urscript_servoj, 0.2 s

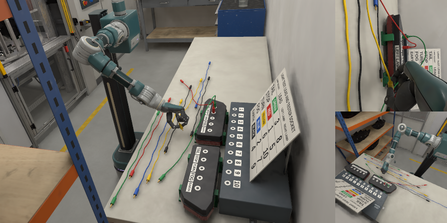R joints -29 102 -11 96 138 10 -87, 515 -531 52, 44 -50 -75, 80 59 7, 2, tips 18 34 106, 19 57 108, 7 44 63, -10 42 56, -22 41 51. Torso joints 716. Base. Camera 776 -1452 788, -27 79 -55, 96 27 -10
servoj([-0.5147, 1.7737, -0.1957, 1.6693, 2.4037, 0.1734, -1.5266])
rq_move(250)
set_thumb([0.018, 0.034, 0.106])
set_index([0.019, 0.057, 0.108])
set_middle([0.007, 0.044, 0.063])
set_ring([-0.010, 0.042, 0.056])
set_little([-0.022, 0.041, 0.051])
set_torso([0.716])
set_base([0.000, 0.000, 0.0000])

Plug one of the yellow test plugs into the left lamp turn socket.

servoj([-0.3026, 1.7262, -0.3093, 1.6425, 2.3735, 0.0183, -1.4769])
rq_move(255)
set_thumb([0.019, 0.041, 0.102])
set_index([0.020, 0.051, 0.104])
set_ring([-0.010, 0.044, 0.055])
set_little([-0.022, 0.042, 0.051])
set_base([0.000, 0.000, -0.0002])
